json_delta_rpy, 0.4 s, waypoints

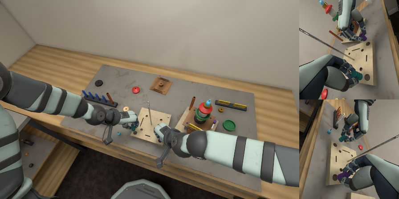R 404 -31 87, 1 1 -100, 64 77 2, 11, tips 13 27 104, 20 50 105, 5 50 105, -8 36 47. L 414 105 93, -1 0 -100, -71 70 0, 6, tips 13 -27 104, 20 -51 105, 5 -41 104, -9 -36 46. Base. Camera 219 -87 675, 50 23 -83, 32 -94 -7

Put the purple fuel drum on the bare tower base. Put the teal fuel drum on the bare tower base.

{"right": {"position": {"x": 0.7, "y": 1.7, "z": -16.6}, "rotation": {"roll": 0.1, "pitch": -0.1, "yaw": 0.0}, "grip": 0.00, "thumb": {"thumb_x": 0.9, "thumb_y": 11.7, "thumb_z": -3.8}, "index": {"index_x": -1.3, "index_y": -6.6, "index_z": -2.1}, "middle": {"middle_x": 0.4, "middle_y": -4.1, "middle_z": -1.2}, "ring": {"ring_x": 0.0, "ring_y": -0.7, "ring_z": 0.7}}, "left": {"position": {"x": -4.2, "y": -5.1, "z": -23.8}, "rotation": {"roll": -0.1, "pitch": 0.1, "yaw": 0.0}, "grip": 0.00, "thumb": {"thumb_x": 2.7, "thumb_y": -9.5, "thumb_z": -2.9}, "index": {"index_x": -1.8, "index_y": 9.4, "index_z": -3.5}, "middle": {"middle_x": 0.0, "middle_y": 1.0, "middle_z": -0.5}, "ring": {"ring_x": 0.0, "ring_y": 0.0, "ring_z": -0.1}}, "base": {"forward": 0.0, "left": 0.1, "turn_left": 0.0}}
